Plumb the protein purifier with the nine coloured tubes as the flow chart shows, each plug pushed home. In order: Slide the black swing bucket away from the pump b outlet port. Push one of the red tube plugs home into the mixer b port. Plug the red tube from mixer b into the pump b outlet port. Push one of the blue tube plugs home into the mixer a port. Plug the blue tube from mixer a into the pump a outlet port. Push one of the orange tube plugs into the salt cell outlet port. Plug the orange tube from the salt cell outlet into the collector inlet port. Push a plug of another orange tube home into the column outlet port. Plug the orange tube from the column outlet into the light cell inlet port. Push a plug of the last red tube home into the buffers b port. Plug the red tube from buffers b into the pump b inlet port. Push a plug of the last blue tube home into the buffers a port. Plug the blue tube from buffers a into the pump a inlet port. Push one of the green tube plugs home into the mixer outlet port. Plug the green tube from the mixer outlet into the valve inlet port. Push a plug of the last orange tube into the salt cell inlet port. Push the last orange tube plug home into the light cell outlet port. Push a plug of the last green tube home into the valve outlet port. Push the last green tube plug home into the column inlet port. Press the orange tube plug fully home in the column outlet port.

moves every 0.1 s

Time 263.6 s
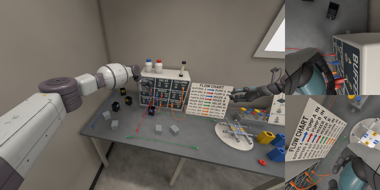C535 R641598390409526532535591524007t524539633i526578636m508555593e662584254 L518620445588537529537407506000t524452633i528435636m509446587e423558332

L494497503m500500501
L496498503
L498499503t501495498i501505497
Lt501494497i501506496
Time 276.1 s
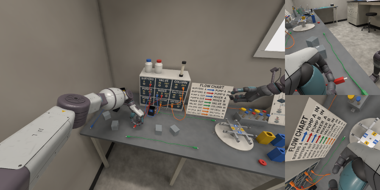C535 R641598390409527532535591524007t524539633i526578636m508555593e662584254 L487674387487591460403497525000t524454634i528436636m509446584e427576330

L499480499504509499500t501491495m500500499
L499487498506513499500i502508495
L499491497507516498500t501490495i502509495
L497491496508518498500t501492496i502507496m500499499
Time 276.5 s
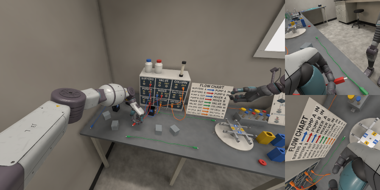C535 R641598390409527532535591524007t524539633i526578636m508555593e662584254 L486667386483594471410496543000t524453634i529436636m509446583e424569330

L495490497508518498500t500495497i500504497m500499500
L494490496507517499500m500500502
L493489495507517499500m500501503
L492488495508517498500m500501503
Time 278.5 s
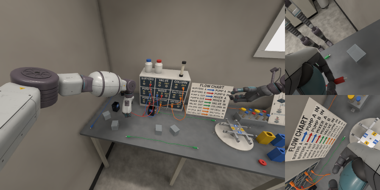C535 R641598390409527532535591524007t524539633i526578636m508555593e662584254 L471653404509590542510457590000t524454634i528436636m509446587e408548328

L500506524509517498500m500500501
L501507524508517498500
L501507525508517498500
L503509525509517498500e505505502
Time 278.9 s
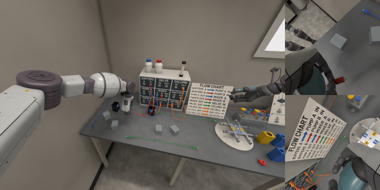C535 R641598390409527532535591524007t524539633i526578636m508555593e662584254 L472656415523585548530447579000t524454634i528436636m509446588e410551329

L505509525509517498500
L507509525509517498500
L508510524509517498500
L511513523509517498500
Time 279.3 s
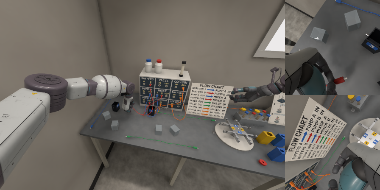C535 R641598389409527532535591524007t524539633i526578636m508555593e662584254 L475659424536579550545438564000t524454634i528436636m509446588e413555329

L515514520509517498500
R500500500 L518515517509517498500
L521516512509517498500
L524516506509517498500m500500501
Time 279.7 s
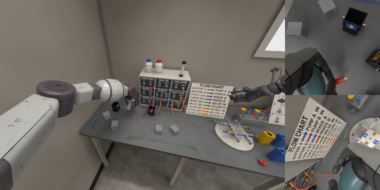C535 R641598389409527532535591523007t524539633i526578636m508555593e662584254 L483666433553571547559430540000t524454634i528436636m509446588e417562330

L526516503508517498500
L526515502508516498500
L526516505509516498500
L526515509509517498500
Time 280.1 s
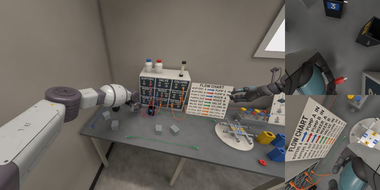C535 R641598389409527532535591524007t524539633i526578636m508555593e662584254 L495672434566564539564425516000t524454634i528436636m509446589e421569330

L522512514507514498500
L515506520504508498500
L509502520502503499500
L505501517
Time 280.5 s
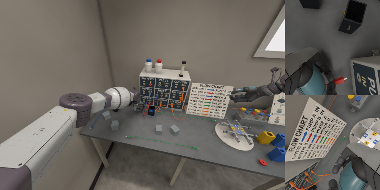C535 R641598389409527532535591524007t524539633i526578636m508555593e662584254 L502675441572561533564423501000t524454634i528436636m509446589e431576330

L503501510
hold
Lm500500499
L499500500
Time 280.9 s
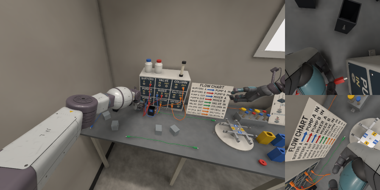C535 R641598389409527532535591524007t524539633i526578636m508555593e662584254 L503675444572561533564423502000t524454634i528436636m509446589e435578330

hold
hold
L501500501
L502499505m500500499
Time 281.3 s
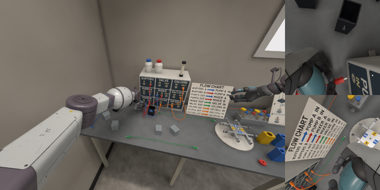C535 R641598389409527532535591524007t524539633i526578636m508555593e662584254 L503675444572561534564423502000t524454634i528436636m509446588e436578330

L503498509
L503498508
L501500505
L500500504
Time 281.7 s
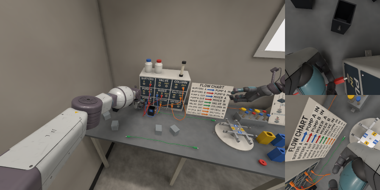C535 R641598389409527532535591524007t524539633i526578636m508555593e662584254 L504675447572561533564423502000t524454634i528436636m509446587e441579330

L500499504
L500499503
hold
L497497501
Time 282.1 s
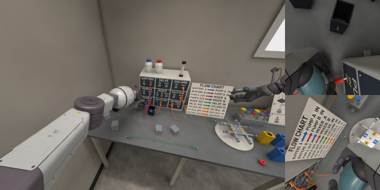C535 R641598389409527532535591524007t524539633i526578636m508555593e662584254 L504675448572561533564423502000t524454634i528436636m509446587e443580330

L495495500m500500501
L494494501
L494495501
L494495502
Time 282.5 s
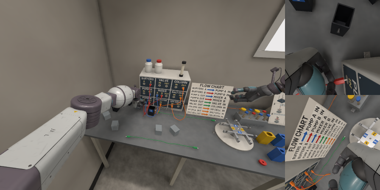C535 R641597389409527532535591524007t524539633i526578636m508555593e662584254 L503673448572561534564423502000t524454634i528436636m509446588e440578331

L495495503
L497496503t501494497i501505497
Lt502493497i501506497
hold
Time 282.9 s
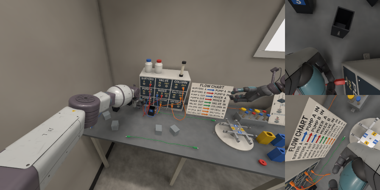C535 R641598389409527532535591524007t524539633i526578636m508555593e662584254 L501672448572561534564423502000t523454634i528436636m509446588e438577331

Lt502492496i501507496m500500499
L499499503
L499499506
L500499508t502491495i502508495
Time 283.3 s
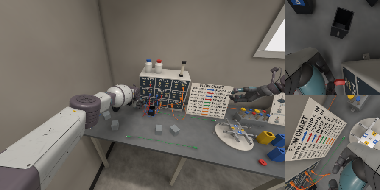C535 R641597389409527532535591524007t524539633i526578636m508555593e663584254 L501672449572561533564423502000t523453634i528435636m509446587e439578331

L502499510
L503499512501500500500t503490495i502510495m500500499
L503498513t503490495
L503498513i502512493
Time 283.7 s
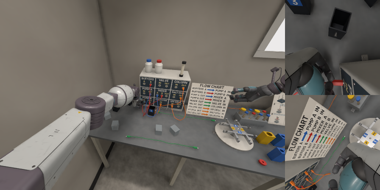C535 R641597389409527532535591524007t524539633i526578636m508555593e663584255 L501672451572561533564423502000t519451632i528434636m509446587e444579331

L504498511t506491496m500500499
Lt508490497i503513493
hold
Lt508490496i503514492m500499499
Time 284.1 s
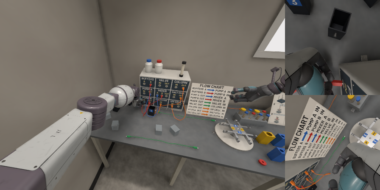C535 R642597390409527532535591524007t524539633i526578636m508555593e663584255 L501672452572561534564423502000t517450631i527433636m509446586e446580331

hold
L505497509t508489495i503515491m500500499
hold
L505497508t509488495i504517491m500500499
L505496504
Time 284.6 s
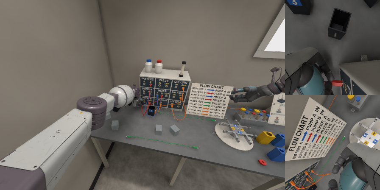C535 R642597390409527532535591524007t524539633i526578636m508555593e663584255 L501672452572561534564423502000t517450631i527433636m509445584e446580331

L505496501
L506497501t509487494i504518489m500500499
hold
L505497503t509486493i504518488m500500499
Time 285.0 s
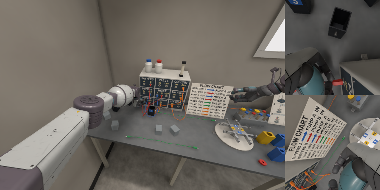C535 R641597389409527532535591524007t524539633i526578636m508555593e663584254 L502672450572561534564423502000t518449631i528434636m509445583e443578331

hold
Lt508485492i504519487m500500499
hold
L502498503t509484492i505520487m500500499
L501498500t509484491i505520486
